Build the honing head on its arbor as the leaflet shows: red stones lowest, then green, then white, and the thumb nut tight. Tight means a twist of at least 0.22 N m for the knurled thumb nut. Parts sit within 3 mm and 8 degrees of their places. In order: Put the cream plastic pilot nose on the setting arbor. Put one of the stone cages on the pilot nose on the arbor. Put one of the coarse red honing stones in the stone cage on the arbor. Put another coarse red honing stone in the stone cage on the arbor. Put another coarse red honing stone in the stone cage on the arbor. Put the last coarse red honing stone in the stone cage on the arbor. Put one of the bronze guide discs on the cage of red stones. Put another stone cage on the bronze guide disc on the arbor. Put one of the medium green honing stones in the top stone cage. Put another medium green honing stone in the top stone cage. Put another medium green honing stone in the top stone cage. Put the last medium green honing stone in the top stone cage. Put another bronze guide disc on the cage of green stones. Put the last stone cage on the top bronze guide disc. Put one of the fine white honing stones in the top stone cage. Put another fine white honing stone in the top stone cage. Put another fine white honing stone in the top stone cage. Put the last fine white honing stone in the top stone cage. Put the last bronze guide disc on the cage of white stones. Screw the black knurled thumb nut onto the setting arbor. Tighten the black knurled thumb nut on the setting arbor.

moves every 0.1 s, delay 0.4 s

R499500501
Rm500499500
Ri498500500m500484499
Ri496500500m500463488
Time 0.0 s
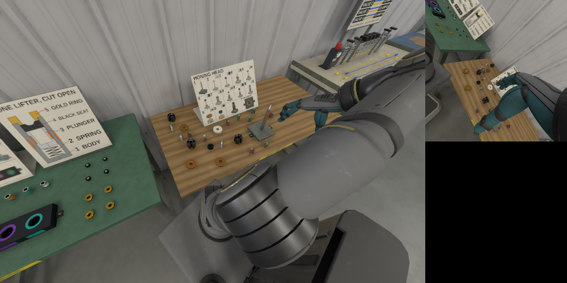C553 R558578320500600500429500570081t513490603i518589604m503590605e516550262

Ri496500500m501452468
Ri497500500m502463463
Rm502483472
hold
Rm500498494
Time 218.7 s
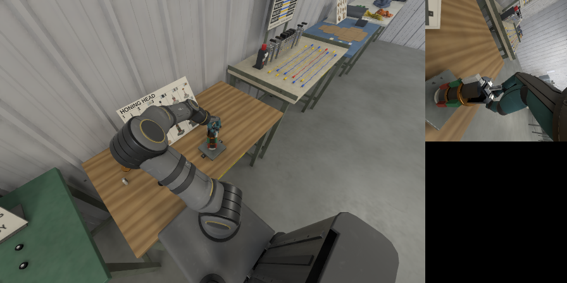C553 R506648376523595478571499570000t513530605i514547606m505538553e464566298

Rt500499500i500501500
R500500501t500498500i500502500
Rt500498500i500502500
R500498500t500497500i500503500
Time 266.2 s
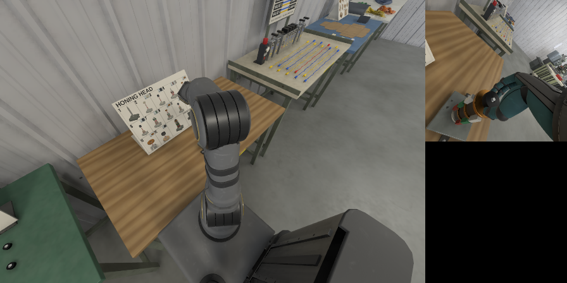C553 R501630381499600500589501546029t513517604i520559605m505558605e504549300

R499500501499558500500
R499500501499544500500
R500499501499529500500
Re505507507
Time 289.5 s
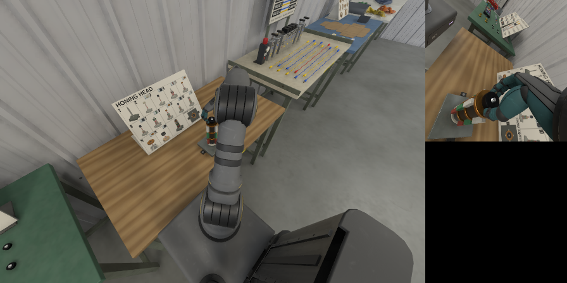C553 R500631381501600500402501481029t511516604i520558606m506557605e514558317

R500499499501559500500
R500500499500547500500
R500500499500538500500
R499500499500534500500
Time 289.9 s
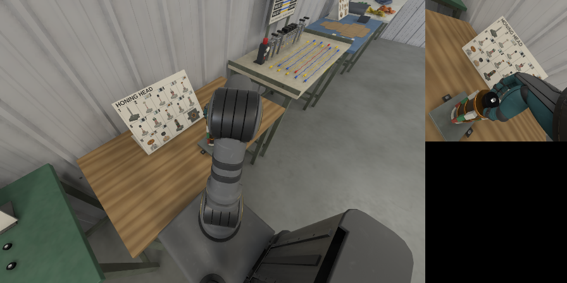C553 R500631382500600499421501561029t512516604i521557606m506557605e510549300

R499500499500533499500
R498500499500533499500t504514497m499492497
R498500499500533499500
R499499500500533499500
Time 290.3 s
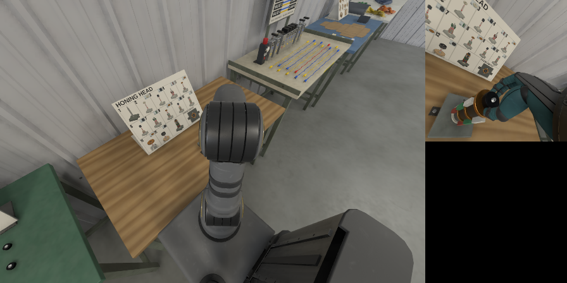C553 R501631381499600499472501596029t512517604i521558606m506558605e508547289

R499500500500539499500
R499500500500550499500
R498500500501561499500
R498499500501568499500
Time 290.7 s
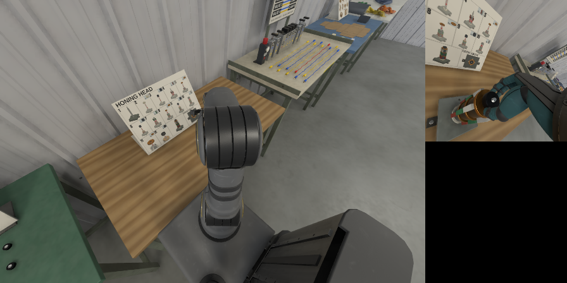C553 R501631381499600499511501599029t512517604i521558606m505558605e507547286

R498499500501570499500
R498499500500571499500
R498500501499571499500
R498500501499571499500e492529553
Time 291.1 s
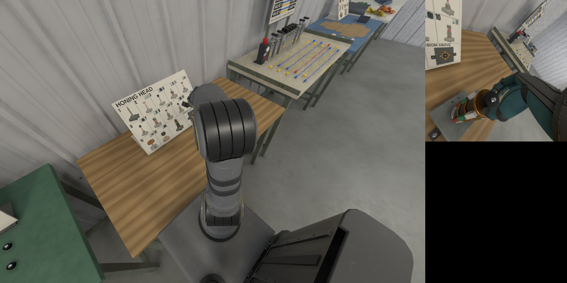C553 R501631381499600499561501579029t513517604i521558606m505558605e505547292

R498500501499570499500
R498500501499567500500
R498499501499559500500
R499499501500546500500
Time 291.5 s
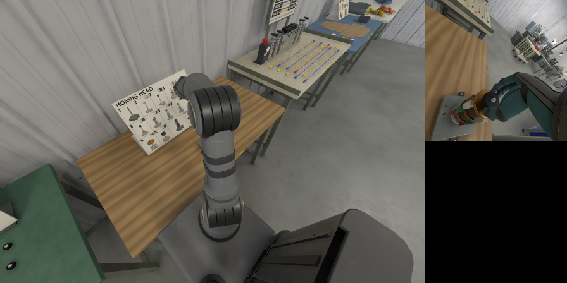C553 R501631381499600500600501507029t513516604i521558606m505557605e501553309

R499499501500531500500
R499499501500516500500
hold
hold
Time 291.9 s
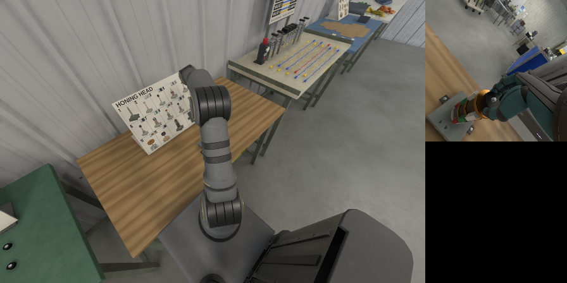C553 R501631380500600500574500433029t513517604i521558606m505558605e500563324

hold
R500500501t502508499i499494499m500496499
R500500501500499500500t500501500i500499500m500499500
R500500501500492500500t500499500i500501500m500501500
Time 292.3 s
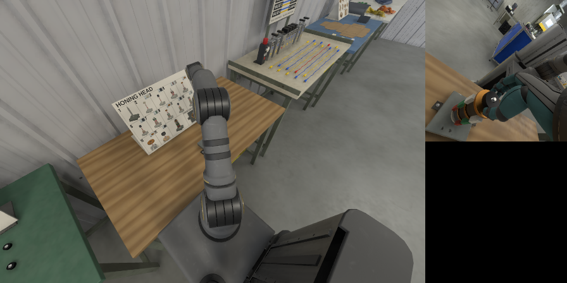C553 R501631380500600500553500415029t513517604i521558606m505558605e501566327

R500500501500482500500t500499500i500502500m500502500
R500499501500465500500t500498500i500502500m500502500
R500499501500450500500t500497500i500502500m500503500e500480476
R500499501500439500500t500495500i500508499m500507499
R500499501500433500500t500497500i499506499m500508499
R500499501500431500500t500499500m500505500
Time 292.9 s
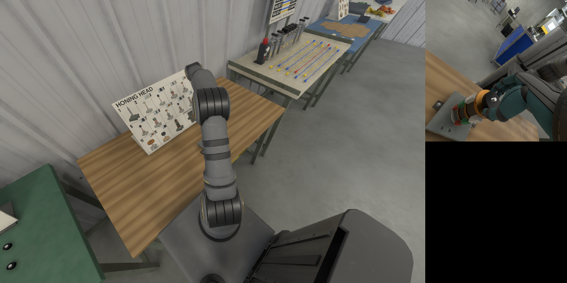C553 R501631381500600500560500420032t512515604i521560606m505559606e500566326

R500499500501430500500m500501500
R500499500501431500500
R499499500501431500500
R499500500500432500500i500499500
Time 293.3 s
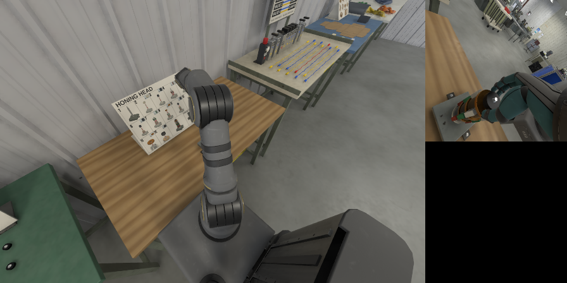C553 R501631381499600500596501473042t512511604i521566605m505566605e501558316

R499500500500434500500
R500500500500443500500
R500499501501454501500
R501499502501463501500
